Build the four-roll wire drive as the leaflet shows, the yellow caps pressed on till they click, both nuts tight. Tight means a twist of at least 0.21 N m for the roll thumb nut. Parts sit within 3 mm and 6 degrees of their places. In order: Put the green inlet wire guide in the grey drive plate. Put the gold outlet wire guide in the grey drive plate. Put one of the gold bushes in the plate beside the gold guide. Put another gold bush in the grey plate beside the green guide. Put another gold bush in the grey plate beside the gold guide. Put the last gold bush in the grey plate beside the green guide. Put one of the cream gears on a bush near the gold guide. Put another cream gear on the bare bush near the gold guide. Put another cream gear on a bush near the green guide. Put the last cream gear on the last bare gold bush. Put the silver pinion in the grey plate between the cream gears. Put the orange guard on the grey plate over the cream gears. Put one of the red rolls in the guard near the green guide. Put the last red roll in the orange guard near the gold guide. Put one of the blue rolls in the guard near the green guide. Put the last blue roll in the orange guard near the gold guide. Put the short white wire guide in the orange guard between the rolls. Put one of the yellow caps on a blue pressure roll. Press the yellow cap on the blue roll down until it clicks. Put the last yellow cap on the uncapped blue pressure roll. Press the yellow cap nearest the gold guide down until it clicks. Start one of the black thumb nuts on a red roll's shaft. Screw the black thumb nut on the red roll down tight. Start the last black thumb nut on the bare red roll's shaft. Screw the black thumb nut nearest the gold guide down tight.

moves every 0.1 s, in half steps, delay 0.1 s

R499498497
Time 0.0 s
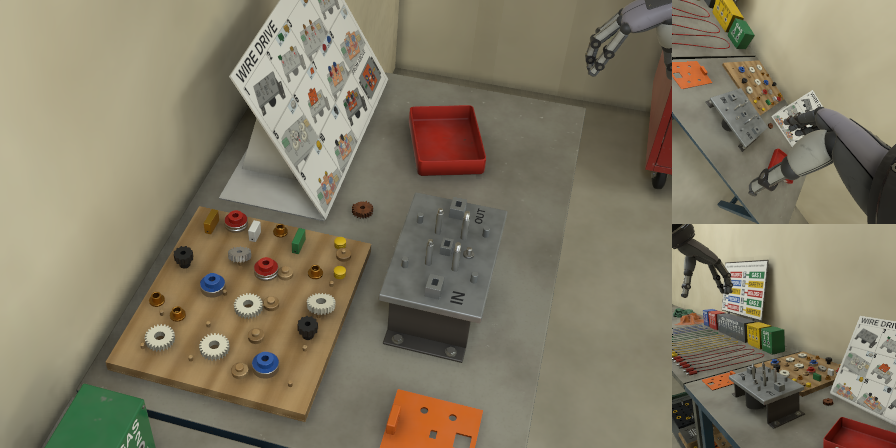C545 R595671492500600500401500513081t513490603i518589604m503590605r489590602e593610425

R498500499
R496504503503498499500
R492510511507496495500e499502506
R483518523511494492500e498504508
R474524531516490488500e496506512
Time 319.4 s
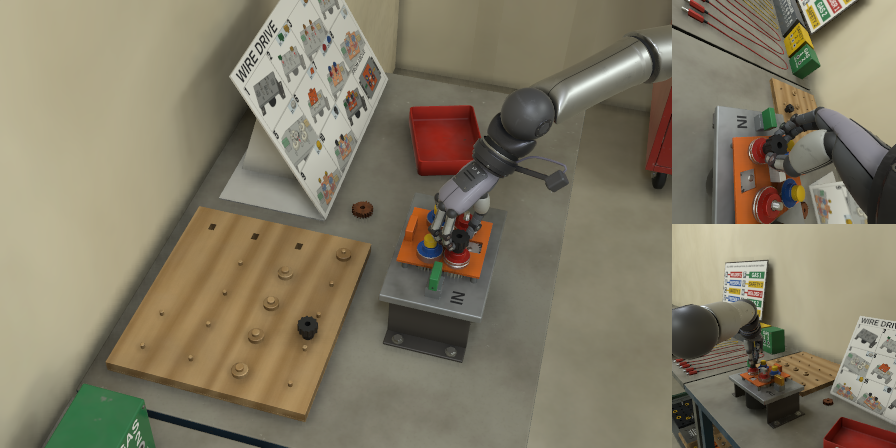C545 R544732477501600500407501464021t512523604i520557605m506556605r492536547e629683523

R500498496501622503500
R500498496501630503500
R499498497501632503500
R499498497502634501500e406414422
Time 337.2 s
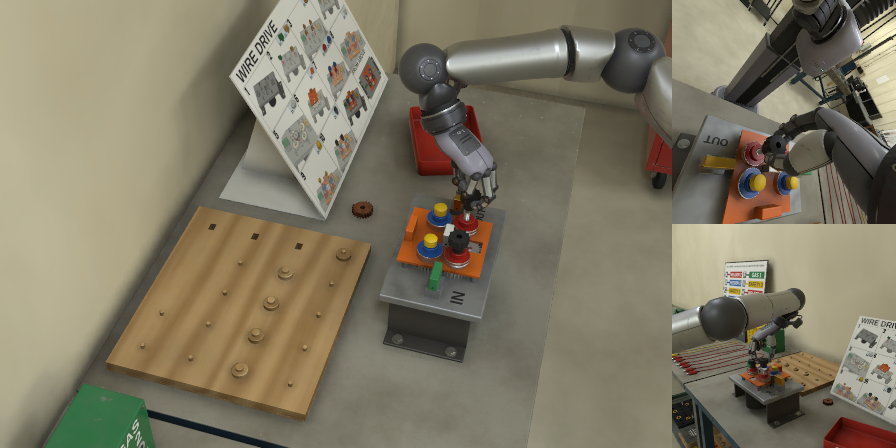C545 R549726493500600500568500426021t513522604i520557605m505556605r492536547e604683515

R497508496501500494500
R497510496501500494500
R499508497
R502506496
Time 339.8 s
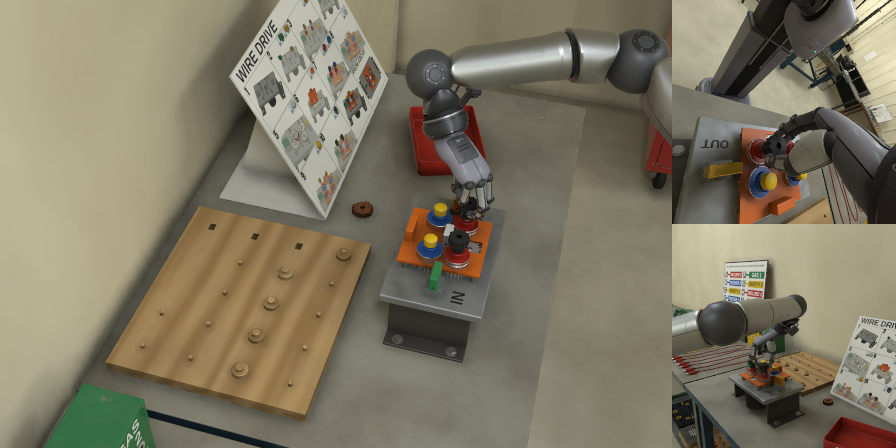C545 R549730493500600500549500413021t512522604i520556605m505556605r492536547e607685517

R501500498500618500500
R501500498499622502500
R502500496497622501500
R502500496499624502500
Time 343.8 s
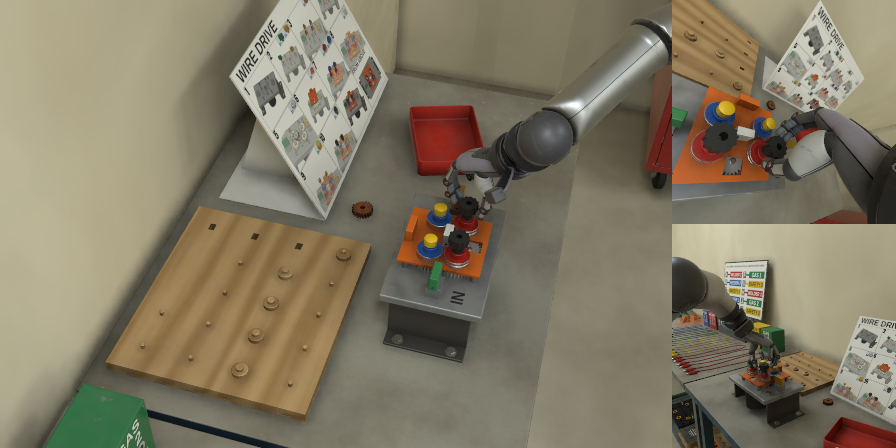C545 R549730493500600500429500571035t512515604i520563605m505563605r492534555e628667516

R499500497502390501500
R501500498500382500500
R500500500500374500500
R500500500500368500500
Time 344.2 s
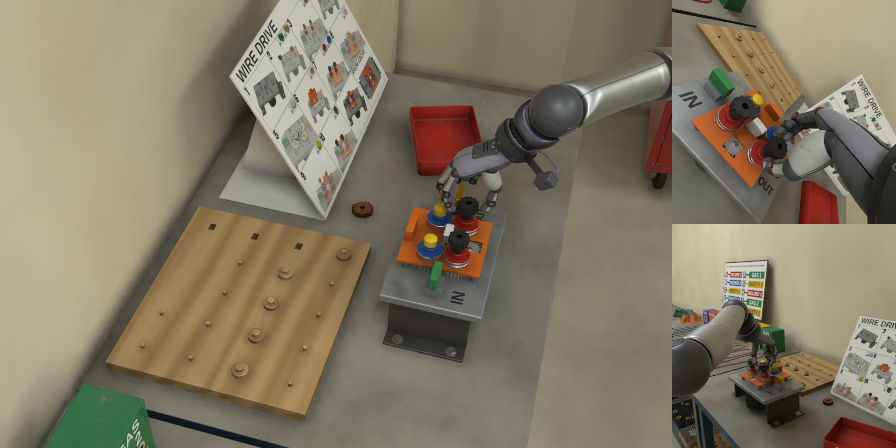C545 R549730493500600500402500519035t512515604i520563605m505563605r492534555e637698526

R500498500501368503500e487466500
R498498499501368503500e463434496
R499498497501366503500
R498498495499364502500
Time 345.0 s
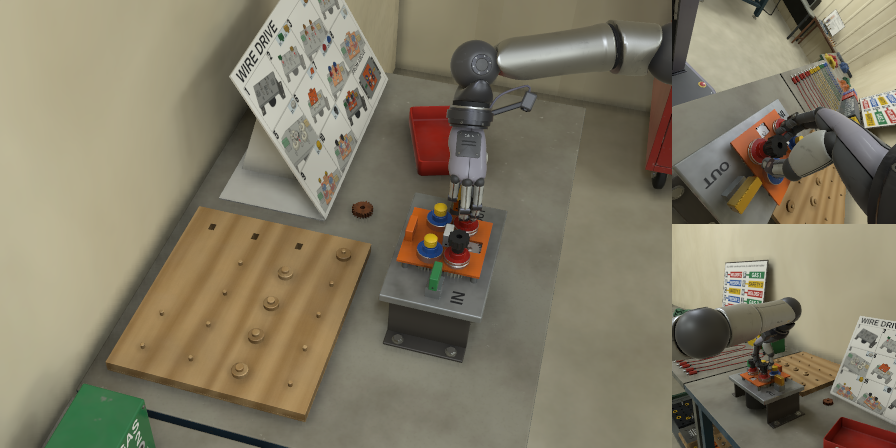C545 R549731493500600501496501400035t512515604i520563605m505563605r492534555e620684522

R500500496500370500500t500503500i500497500m500498500
R500498496498390499500t500504500i500495500m500496500e429492459
R501498498500414500500
R501498498500448500500i500495500m500496500
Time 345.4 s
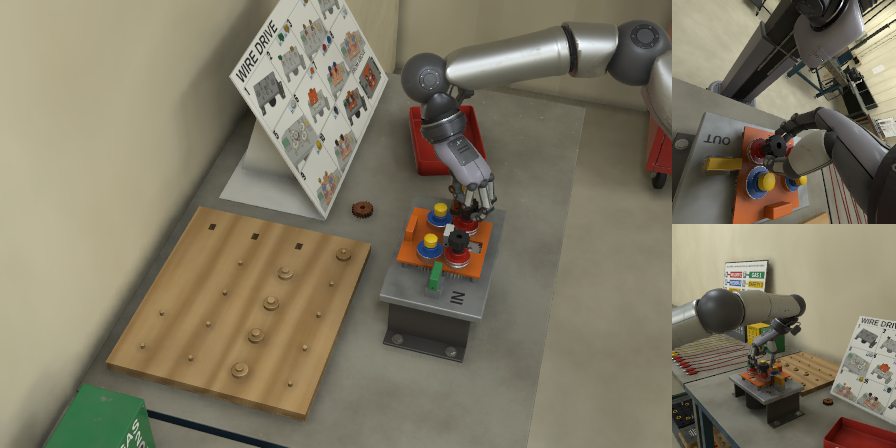C545 R549731493500600500568500427028t513519604i520559605m505561605r492534555e603679513

Rt500498500i500501500m500496500
Rm500496501
Rt500504499i499497499m500499500
Rt501511498i499493498m500497498r500500498
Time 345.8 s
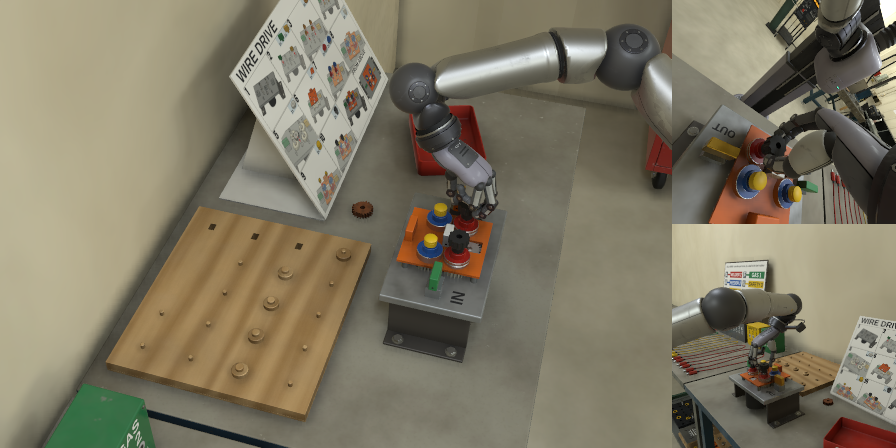C545 R549730493500600499583500444025t513519604i520558606m505557605r492534555e600679511

R500500500502504501500t501512498
R500500500502524501500t501512498i499493499m500495498r500500497
R503498499500550500500
R503498499500584500500i499492498r500500498
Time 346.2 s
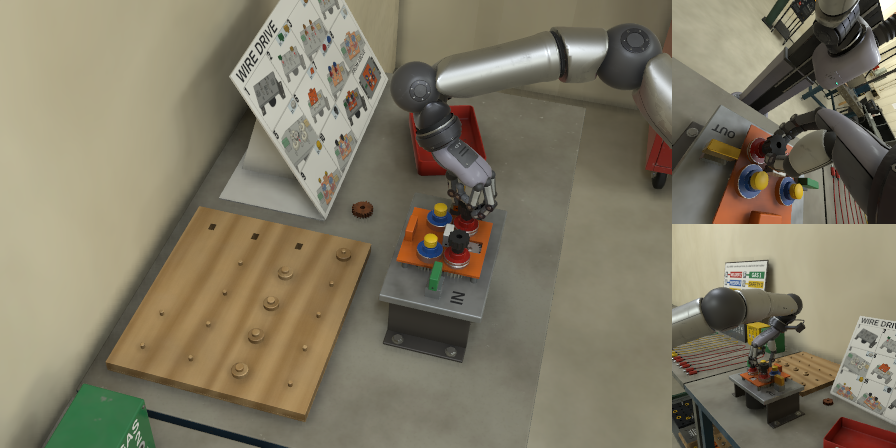C545 R549731493500600500580500441022t513522604i520557605m505557605r492534553e600679511

R501500498500610500500r500500498
R501500498500628500500t502513497m499494498r500500498
R501500498499632502500t503514496i499492498r500500498
R501500498499634502500t504516495i498491498m499493498r500500498e611548546
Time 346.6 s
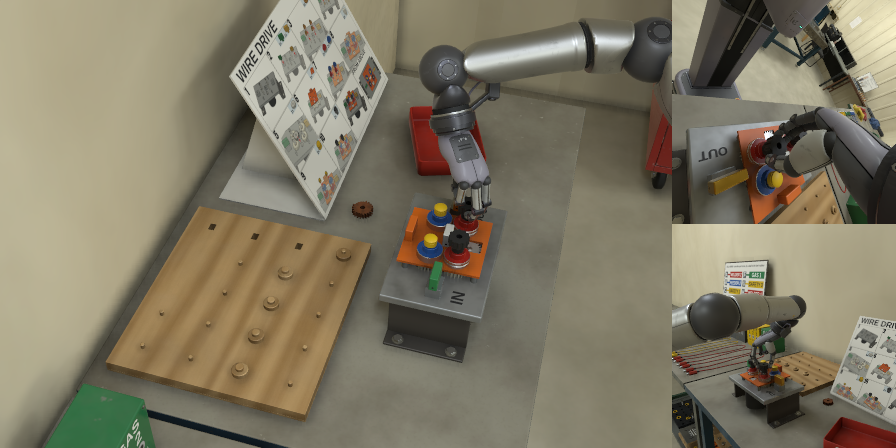C545 R549731493500600501522501403022t511522604i520556605m505556605r492534550e611680518

R501500498497634501500r500501498
R502500496497634501500t504517495i498489497m500491497
R500500496497632501500r500501499
R500500496499632502500
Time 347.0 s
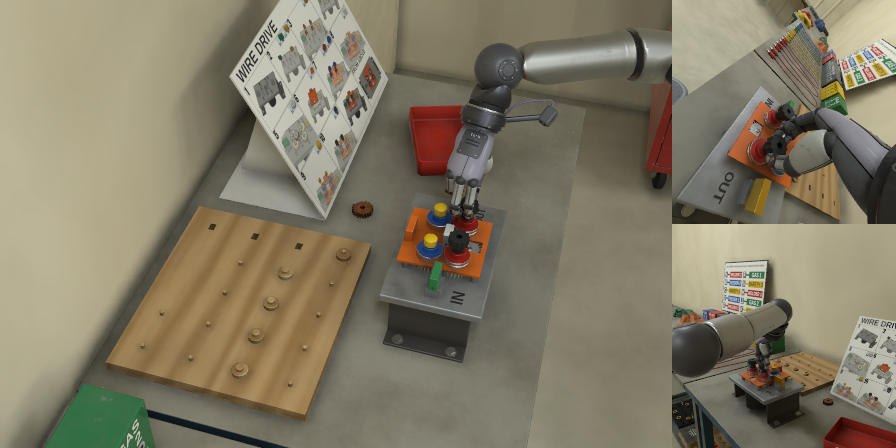C545 R549731493500600501452501412021t512523604i520557605m504556605r492534548e630690525

R500500496499634502500
R499500497500636500500r500501499
R499500497500636500500
R499500497502634501500e470444497
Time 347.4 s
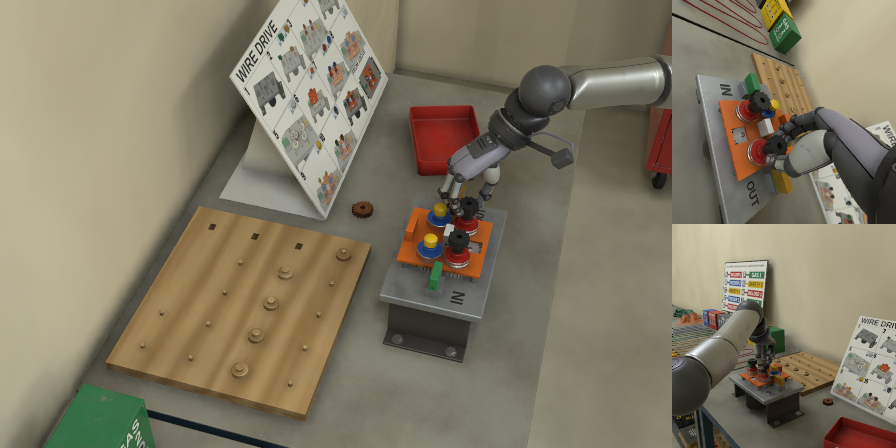C545 R549731493501600500403501475021t511523604i520556605m505556605r492535548e638703526

R499500497502634501500
R499500497502634501500
R499500497502634501500
R499500497503634499500
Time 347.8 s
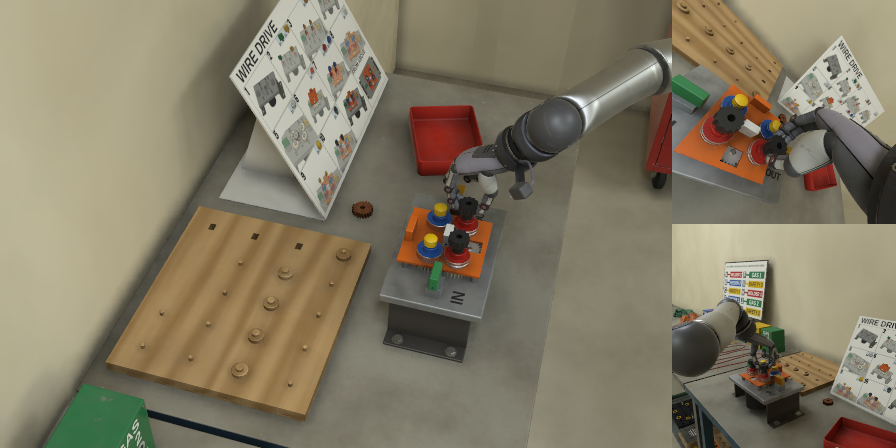C545 R549731493500600499422501562021t512522604i520556605m505556605r492536547e631690525

R499500497503634499500t505518495m500493498
R499500497503636499500
R499500497504634497500e408426414
R499500497502634496500e418420399
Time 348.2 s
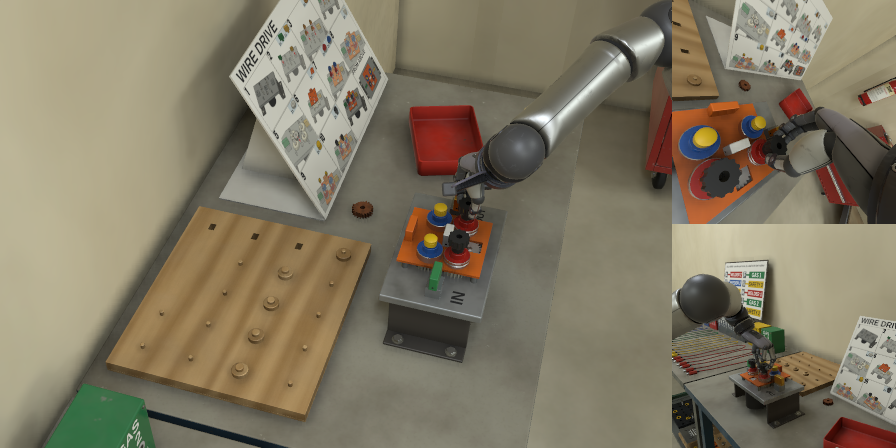C545 R549731493499600499492501600021t512522604i520556605m505556605r492536547e613672515

R499500497502630496500t503514496i499492498m500495498e431422392
R498498499503614499500t501505499i500497499m500498499e447442405
R498498499502588501500t500499500i500501500m500501500e462464427
R498498499502552501500t500498500i500502500m500502500
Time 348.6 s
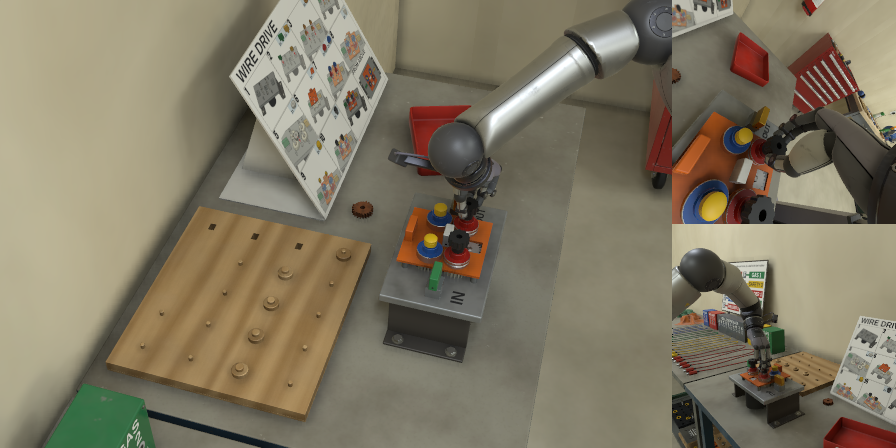C545 R549731493500600500563500578022t512522604i520556605m505556605r492536547e600659498

Rt501497500i500504500m500503500
Rt501496500i500504500m500504500
Rt501495500i500505500m500506500r500499504
Rt500497500m500504500
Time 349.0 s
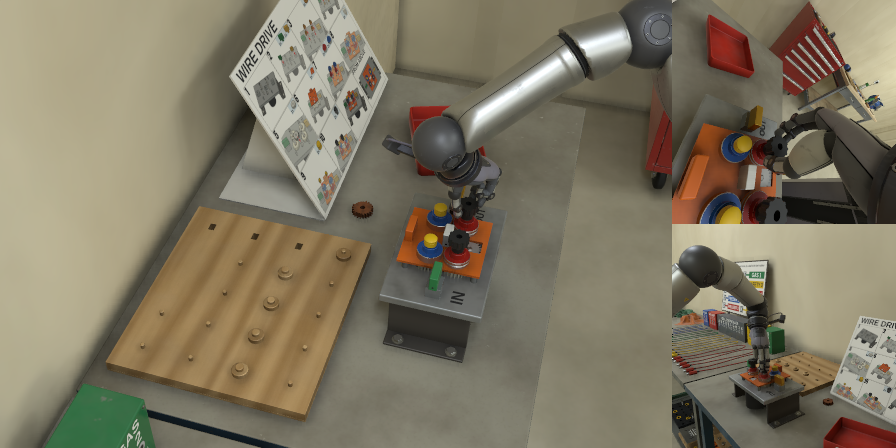C545 R549731493500600500574500567030t512518604i520560605m505560605r492536547e598657492

R502498496500496500500t500498500r500499504
R502498496500476500500r500499505e508482486
R501498498500450500500
R501498498500416500500
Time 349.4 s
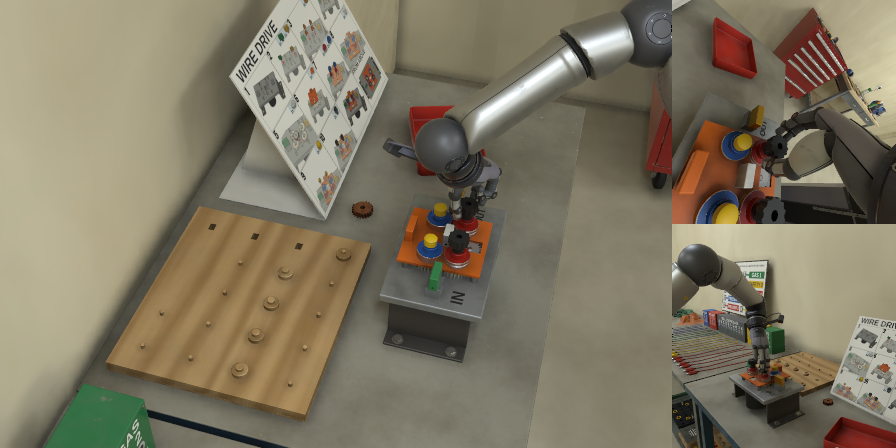C545 R549731493500600500571500570035t512516604i520563605m505563605r492534552e598656492

R501498498500390500500r500500502e556484530
R503498499500374500500
R501498498500368500500e586504564
R502498496500368500500
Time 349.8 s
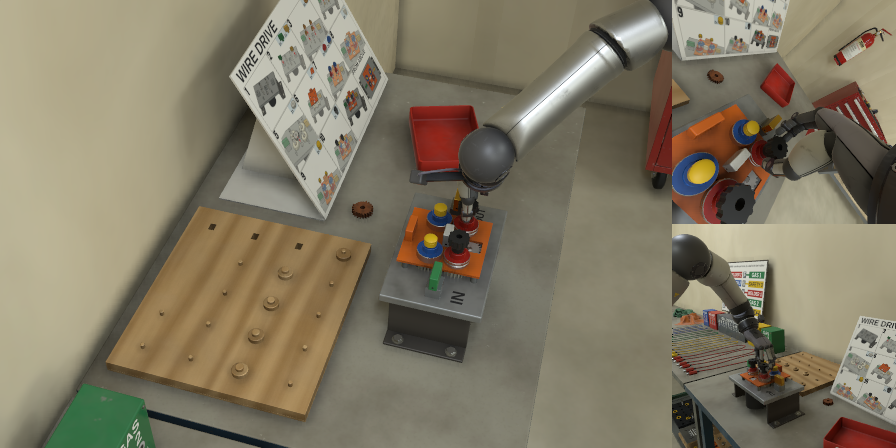C545 R549731493500600500509500600035t512516604i520563605m505563605r492534555e607652495

R500498496500372500500e599536581
R500498496502388501500
R500500496502408501500e575570577
R500500496502422501500e561618590
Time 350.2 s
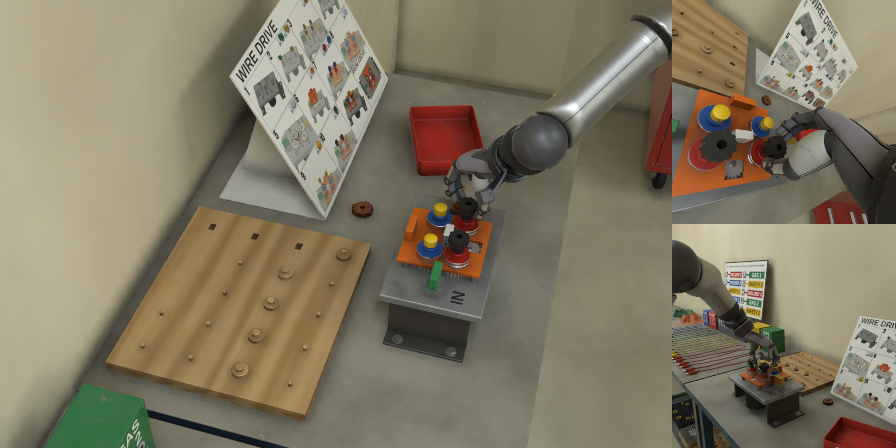C545 R549731493500600500444500583035t512515604i520563605m505563605r492534556e623657508

R499500497500424500500
R500500500500412500500
R500500500500398500500
R501500498500384500500
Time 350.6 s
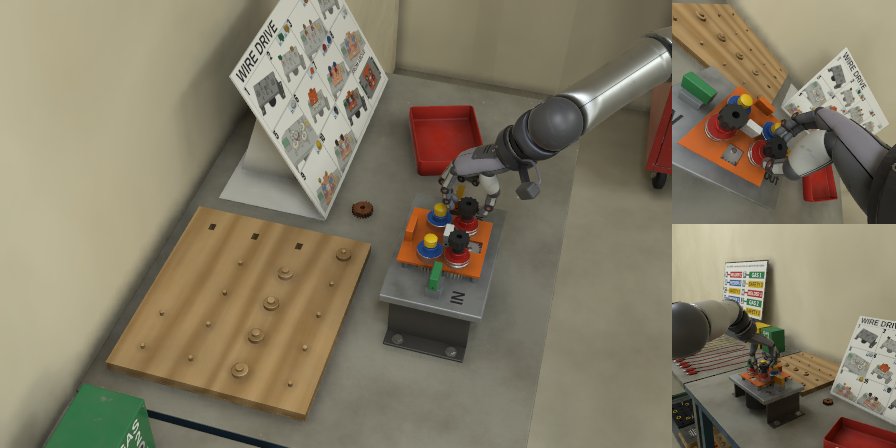C545 R549731493500600500408500538035t512515604i520563605m505563605r492534556e634681523

R501500498500376500500
R500500500502370501500
R500500500502366501500e490470501
R498498499502366501500e465434497
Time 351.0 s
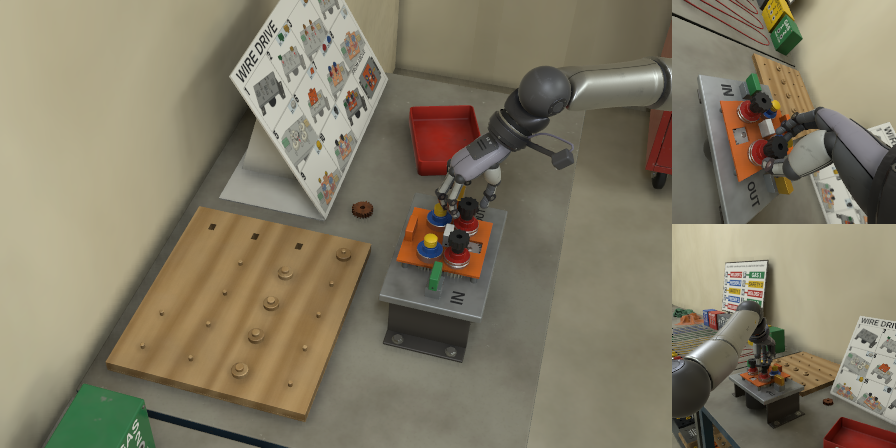C545 R549731493501600500407501464035t512515604i520563605m505563605r492534556e638704526

R496496498499366502500
R497498494497366501500
R497498496497366501500
R498498495499366502500
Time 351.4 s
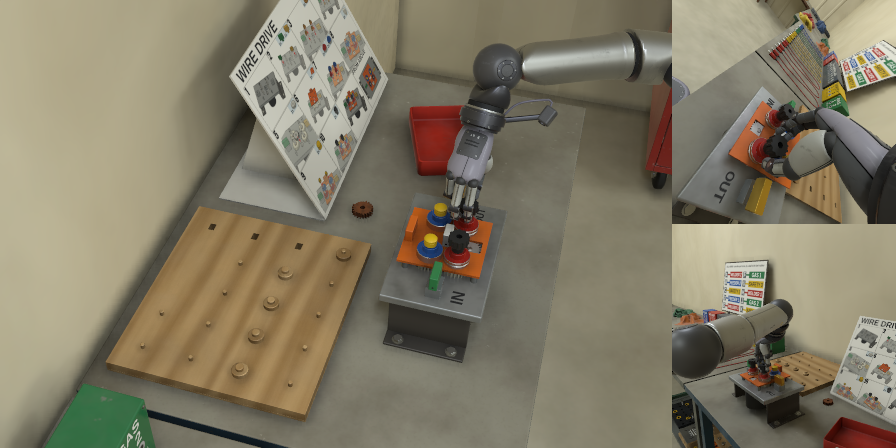C545 R549731493501600501454501411035t512515604i520563605m505563605r492534556e630691525

R500498496499366502500t500503500i500497500m501497500
R500498496499366502500t500504500i499498500m501499500
R499498497500368500500t500502500i500498500m500498500
R499498497500386500500t500504500i500495500m500495500
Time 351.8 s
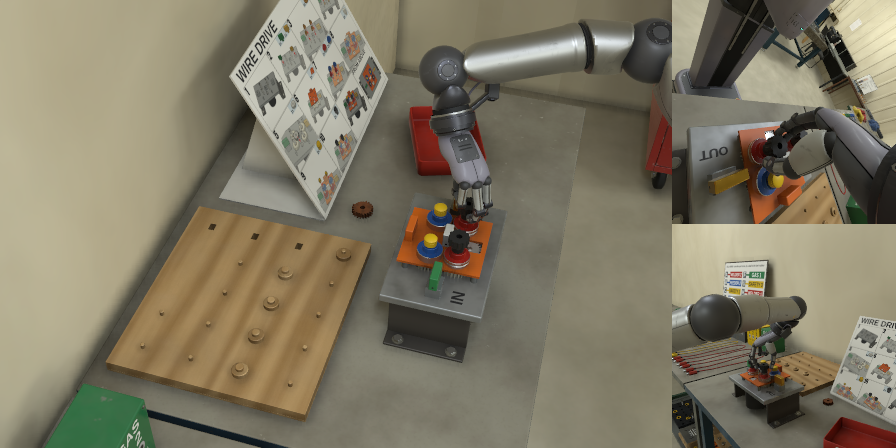C545 R549731493499600500543500410031t513518604i520561605m506562605r492534556e611681518

R500498496501410498500t500504500
R502498496500446500500i500495500
Rt500504500i499500500m500495500
Rt500502500i499498500m500499500
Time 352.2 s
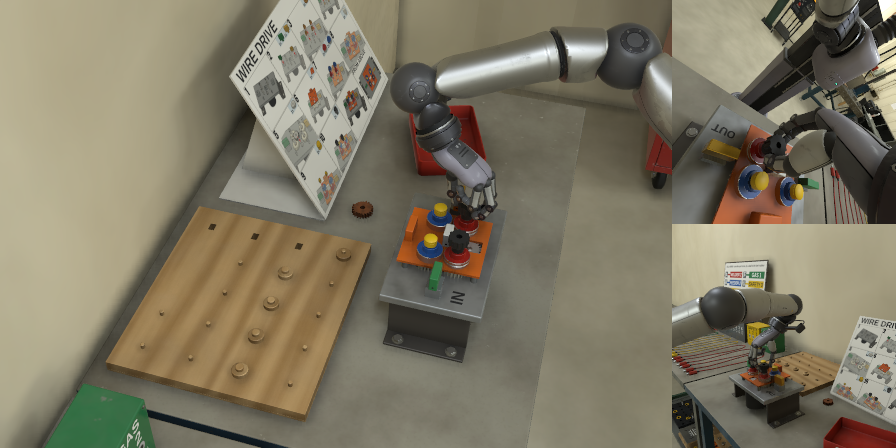C545 R549731493500600500582500442024t513520605i520557606m505557605r492534556e600678511

Rt500509498i499495499m500497499r500500498
Rt501513496i499492498m500495498
R500498500500502500500r500500497
R501498498500520500500t500513497i500492498m500494498
R503498499500546500500t500513497r500500498
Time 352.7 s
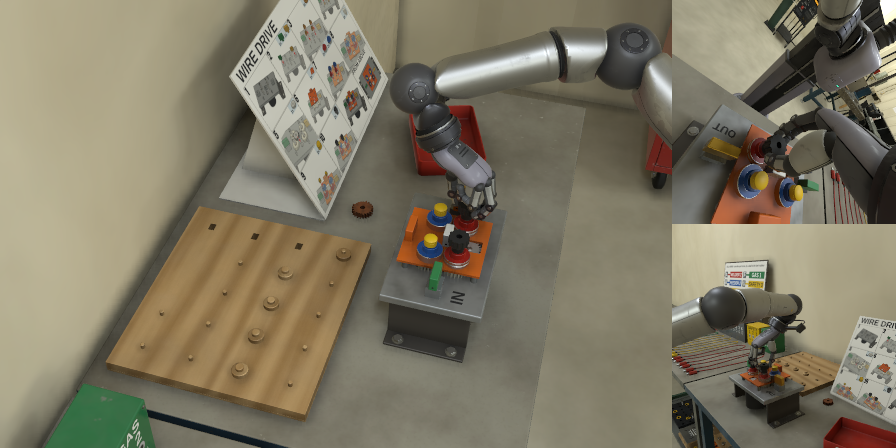C545 R549731493500600500582500442022t513522604i520557605m505556605r492534553e600678511

R503498499502580501500m500493498r500500498
R503498499500608500500t502514497r500500498e569518544
R501498498500626500500t503515496i498492498r500500498
R501498498500632500500t504517495i498491498m499492497r500500498
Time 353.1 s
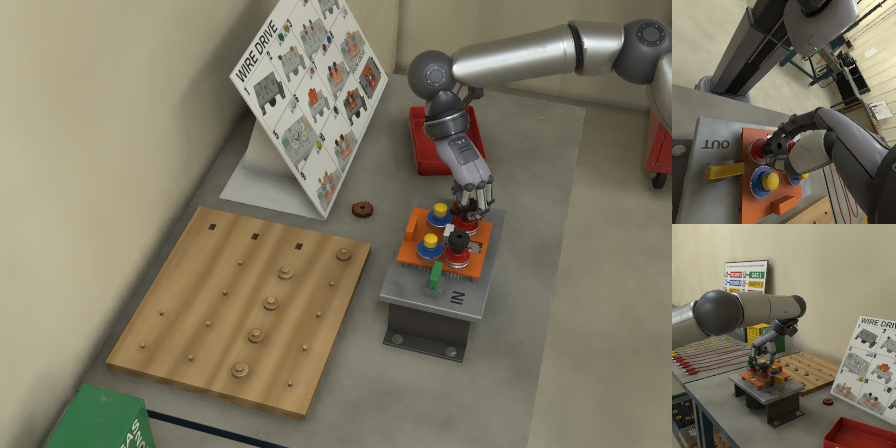C545 R549731493499600501552501415021t511522604i521556605m506556605r492534551e607679515

R501498498500634500500t504518494i498490497m499491496r500500498
R501500498499634502500r500501498
R502500496499634502500t504518495e605582534
R500500496499632502500m500491497r500501499
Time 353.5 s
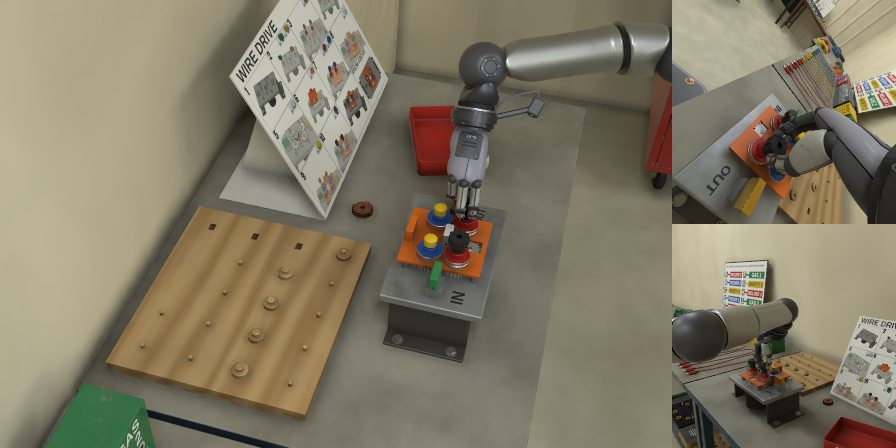C545 R549731493500600501463501407020t511523604i521556605m505556605r492534548e625686523

R500498496499632502500
R499498497499634502500
R499498497499634502500t506518494r500501499
R499498497501636503500
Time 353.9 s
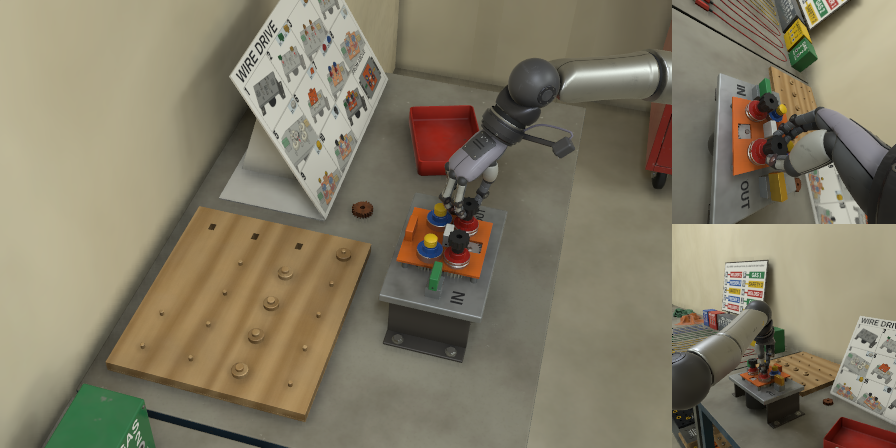C545 R549731493501600500412501453021t511523604i521555605m505556605r492535548e638701526

R499498497501634503500e473458499
R499498497501634503500
R498500495502634501500
R497498496502634501500
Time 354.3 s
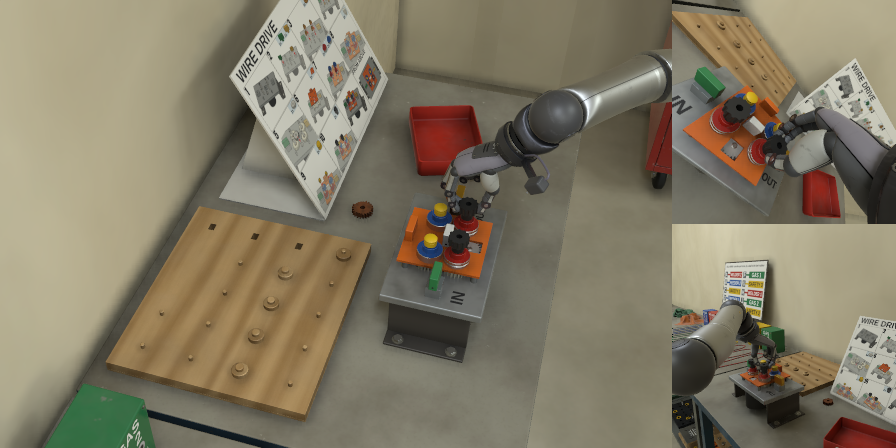C545 R549731493501600499410501543021t512522604i521556605m505555605r492536547e635696526

R497498496503634499500
R499498497503634499500
R497498496503634499500e398418429
R497500496503634499500e408416414
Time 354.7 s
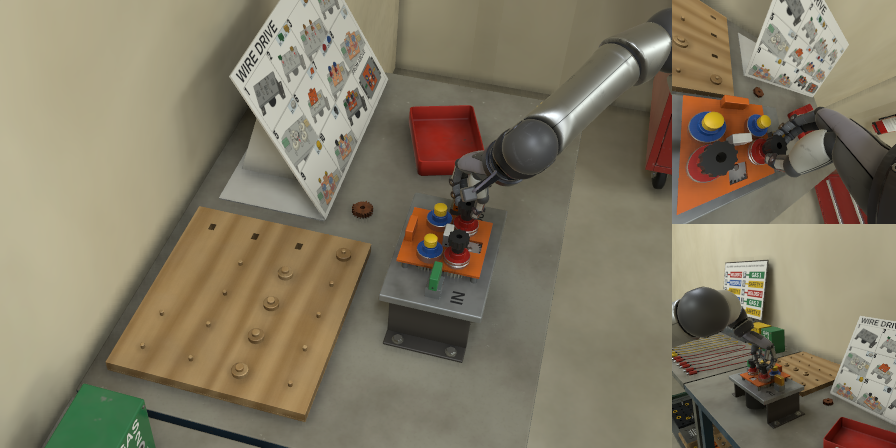C545 R549731493500600498470502595021t512522604i521556605m505555605r492536547e618677519

R499500497503634499500e420412400
R499498497503632499500t503515496i498492498m500493498e431418392
R498498499503614499500t501506499i499497499m500497499e445440404
R498498499503590499500t500499500i500501500m500501500e459462424
